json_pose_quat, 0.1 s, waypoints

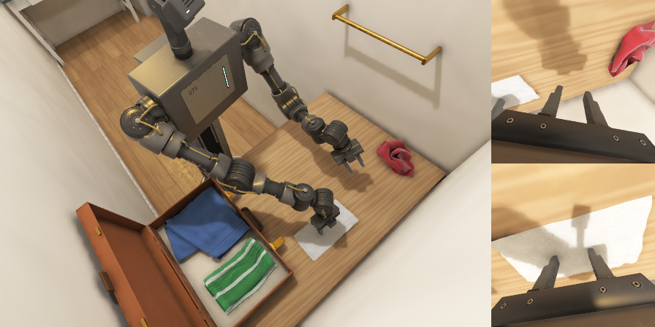R 682 -15 803, 23 -5 -97, 20 98 0, 55. L 638 240 907, 55 11 -83, 44 80 40, 40. Base. Camera 749 -359 1927, -41 28 -87, 74 66 -14
{"right": {"position": [0.682, -0.015, 0.803], "rotation": [0.119, 0.100, 0.988, -0.011], "gripper": 0.055}, "left": {"position": [0.638, 0.240, 0.907], "rotation": [0.258, 0.282, 0.913, 0.140], "gripper": 0.040}, "base": [0.000, 0.000, 0.000]}

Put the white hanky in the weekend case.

{"right": {"position": [0.682, -0.015, 0.796]}, "left": {"rotation": [0.258, 0.285, 0.912, 0.141]}, "base": [0.000, 0.000, 0.001]}
